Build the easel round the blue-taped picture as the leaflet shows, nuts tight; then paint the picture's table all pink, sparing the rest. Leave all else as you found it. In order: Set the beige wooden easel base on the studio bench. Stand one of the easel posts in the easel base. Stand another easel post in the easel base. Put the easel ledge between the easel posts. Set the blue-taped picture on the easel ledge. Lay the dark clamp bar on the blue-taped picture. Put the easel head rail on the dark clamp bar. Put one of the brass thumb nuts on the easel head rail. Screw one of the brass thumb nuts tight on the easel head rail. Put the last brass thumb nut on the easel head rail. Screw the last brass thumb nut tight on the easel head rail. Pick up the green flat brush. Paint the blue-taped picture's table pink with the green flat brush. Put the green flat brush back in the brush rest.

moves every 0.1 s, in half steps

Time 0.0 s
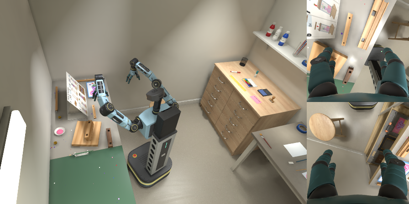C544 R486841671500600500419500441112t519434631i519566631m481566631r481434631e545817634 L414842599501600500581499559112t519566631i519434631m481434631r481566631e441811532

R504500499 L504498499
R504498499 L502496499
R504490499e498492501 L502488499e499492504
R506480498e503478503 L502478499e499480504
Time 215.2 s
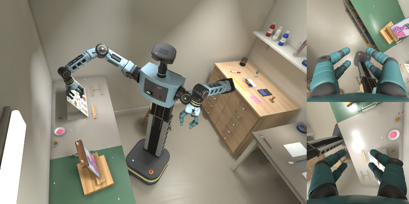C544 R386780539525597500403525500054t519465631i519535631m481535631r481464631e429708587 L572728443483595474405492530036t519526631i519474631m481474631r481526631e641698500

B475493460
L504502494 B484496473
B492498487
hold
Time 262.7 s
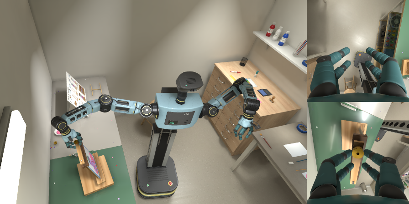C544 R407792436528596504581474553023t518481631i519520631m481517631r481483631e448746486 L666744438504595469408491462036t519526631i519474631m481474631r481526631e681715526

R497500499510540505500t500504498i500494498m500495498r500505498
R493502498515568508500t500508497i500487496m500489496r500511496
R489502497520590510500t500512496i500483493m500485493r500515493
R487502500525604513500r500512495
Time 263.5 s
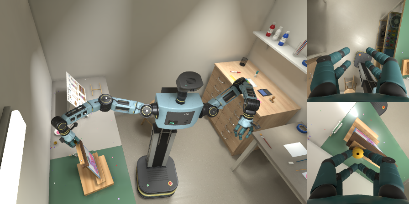C544 R403794437520598504583486446020t518482630i519519630m481506627r481494627e448744486 L666744438504595469408491462036t519526631i519474631m481474631r481526631e681715526

R490500514525608513500e502484499
R492498515527608512500
R493498517527608512500
R495498516527608512500
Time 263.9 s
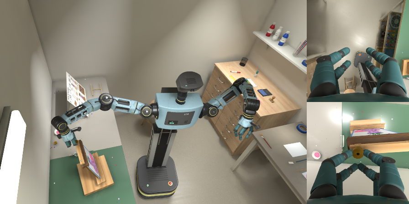C544 R401794439516598509531503405020t518482630i519519630m481506627r481494627e448742486 L666744438504595469408491462036t519526631i519474631m481474631r481526631e681715526

R499498517525608513500
R502496518525608513500
R504496520527610512500
R508496518527610512500
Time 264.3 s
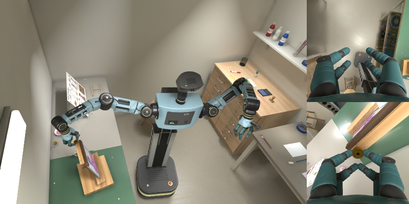C544 R401794442516598514464519409020t518482630i519519630m481506627r481494627e449741486 L666744438504595469408491462036t519526631i519474631m481474631r481526631e681715526

R509494516527608512500
R513494515527608512500
R514494512527608512500e504486494
R516494510525608513500
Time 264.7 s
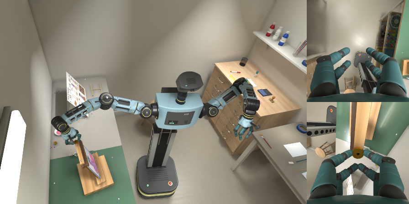C544 R403793444520596519415527455020t518482630i519519630m481506627r481494627e449739485 L666744438504595469408491462036t519526631i519474631m481474631r481526631e681715526

R517494507525608513500
R518494505525608513500
R518494503527610512500
R518494498527610512500
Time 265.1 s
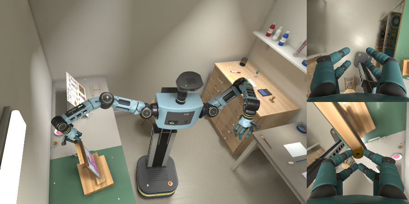C544 R406792445525595519405521523020t518482630i519519630m481506627r481494627e449737485 L666744438504595469408491462036t519526631i519474631m481474631r481526631e681715526

R518496496527610512500
R516496493527608512500
R514496491525608513500
R513498489525608513500e503486495
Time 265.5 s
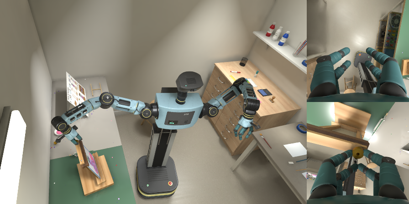C544 R408792443530594516440506580020t518482630i519519630m481506627r481494627e450737484 L666744438504595469408491462036t519526631i519474631m481474631r481526631e681715526

R511498488525608513500
R508498487525604513500
R506500487525596511500
R503500491515566508500
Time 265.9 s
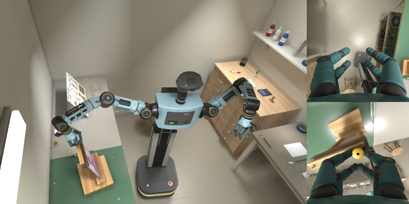C544 R409792440531594511497489599020t518482630i519519630m481506627r481494627e450734483 L666744438504595469408491462036t519526631i519474631m481474631r481526631e681714526

hold
R503498501
hold
R503498501500500500500
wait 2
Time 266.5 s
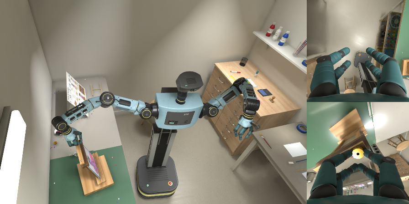C544 R409792440531594510506487599021t518482630i519519631m481507627r481494627e451734483 L666744438504595469408491462036t519526631i519474631m481474631r481526631e681714526

Rt500508498i500486496m500495498r500505498
Rt500503499i500495498m500498499r500502499
Rt500499500i500501500m500501500r500499500
Rt500497500i500503500m500503500r500497500
Rt500495500i500505500m500505500r500495500
Rt500492500i500508500m500513502r500486502
Rt500495500i500505500m500514503r500486503
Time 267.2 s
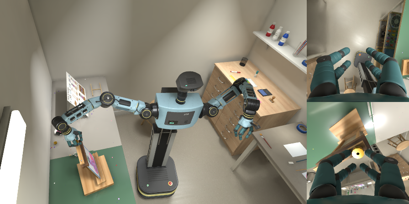C544 R409792440532594510506487599034t518475631i519525631m481514628r481485629e451734483 L666744438504595469408491462036t519526631i519474631m481474631r481526631e681714526

R501498504i500502501m500513503r500487503
R501498504497492499500i500499500
R501496510490456495500i500499500m500505501
R501496515480414490500
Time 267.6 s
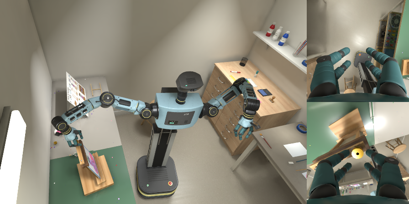C544 R409792441532594512490491599036t518474631i519526631m481524631r481476631e450734483 L666744438504595469408491462036t519526631i519474631m481474631r481526631e681714526

R497496518472386486500r500498500
R494498519470376485500
R491500518470374485500e498508501
R489500516470372485500e498506501
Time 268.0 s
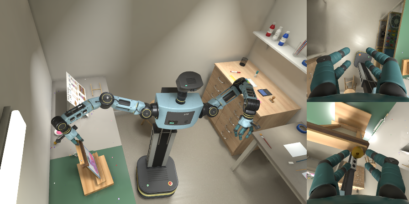C544 R408792444529594518425511565035t518474631i519526631m481525631r481474631e450737484 L666744438504595469408491462036t519526631i519474631m481474631r481526631e681715526

R487502511468372485500e498504501
R484502507468372485500
R482504504468374485500
R484504501468374485500
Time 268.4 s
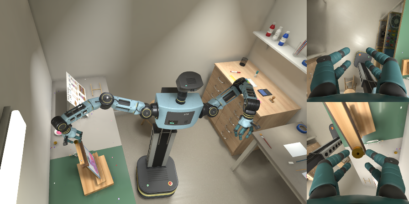C544 R404793445523595519404525489035t518474631i519526631m481525631r481474631e449738484 L666744438504595469408491462036t519526631i519474631m481474631r481526631e681715526

R484504497468372485500
R485502494468372485500
R488502489468372487500
R491504486468374487500
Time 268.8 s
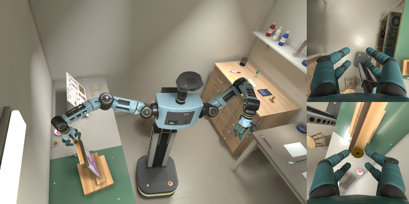C544 R401793443517597516444523420035t518474631i519526631m481525631r481474631e449740485 L666744438504595469408491462036t519526631i519474631m481474631r481526631e681715526

R495504485468374487500
R499502484470372485500
R503500482470372485500
R505500482468372485500
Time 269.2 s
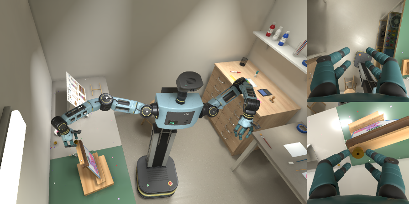C544 R401794440517598510520507402035t518474631i519526631m481525631r481474631e448742486 L666744438504595469408491462036t519526631i519474631m481474631r481526631e681715526

R509498482468374485500
R512498486468374485500
R515496489468374485500
R518496492468372485500
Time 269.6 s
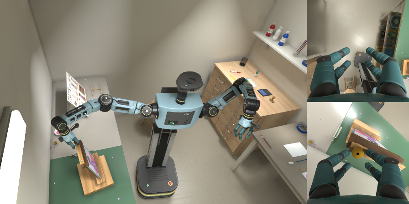C544 R403794437520598504583485446035t518474631i519526631m481525631r481474631e448744486 L666744438504595469408491462036t519526631i519474631m481474631r481526631e681715526

R520494496468372485500
R520494498468372485500
R521494501468374485500
R520494504470380487500
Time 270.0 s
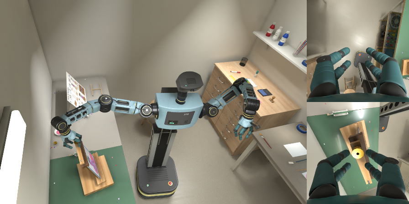C544 R406793436527596504593473524035t518474631i519526631m481525631r481474631e448746486 L666744438504595469408491462036t519526631i519474631m481474631r481526631e681715526

R515494506478418490500
R508496504490458495500
hold
hold
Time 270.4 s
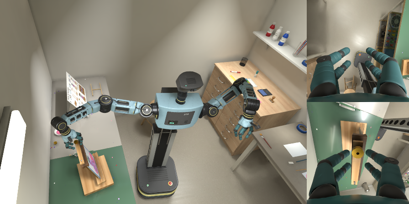C544 R407793436529596505582473550035t518474631i519526631m481525631r481474631e447746486 L666744438504595469408491462036t519526631i519474631m481474631r481526631e681715526

hold
R503498503t500505500i500494500m500494500r500505500
R501498504499502503500t500511500i500489500m500489500r500511500
Rt500508500i500492500m500493500r500508500
R503498503498500501500t500503500i500494499m500494499r500506499
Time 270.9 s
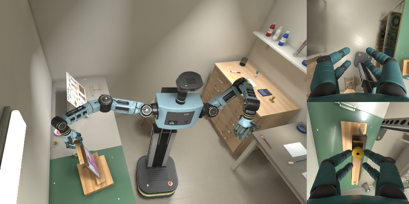C544 R407793437528596504583474550024t518480631i519520632m481518631r481482631e448746487 L666744438504595469408491462036t519526631i519474631m481474631r481526631e681715526

R503498503t500505497i500488495m500491496r500509496
R503498501500502500500t500510496i500482493m500485494r500514494
R500498500505518503500e502492499
R497498499510540505500t500512496i500482493m500490496r500510496
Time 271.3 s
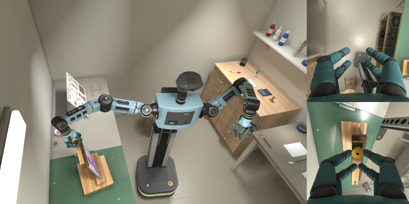C544 R407793436528596504584474547022t518481630i519519631m481506627r481493626e448746487 L666744438504595469408491462036t519526631i519474631m481474631r481526631e681715526

R493500498517568507500m500495498r500505498
R489500499520590510500
R485502501525604513500
R485502505527608512500
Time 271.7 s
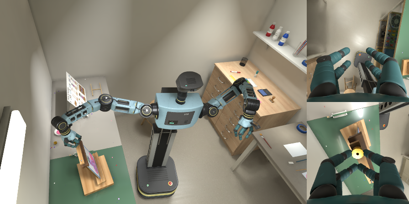C544 R405794436524597503597476498022t518481630i519519631m481506627r481493626e448744487 L666744438504595469408491462036t519526631i519474631m481474631r481526631e681715526

R485500507527608512500
R486500509527608512500
R489500512526608515500
R490498514526608515500
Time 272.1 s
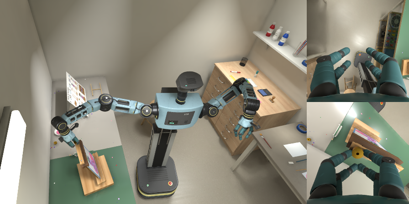C544 R402794437519598505575489435022t518481630i519519631m481506627r481493626e448743486 L666744438504595469408491462036t519526631i519474631m481474631r481526631e681715526

R493498517525608513500
R495498516527608512500
R497498518527608512500e504484494
R500496519527608512500e503488495
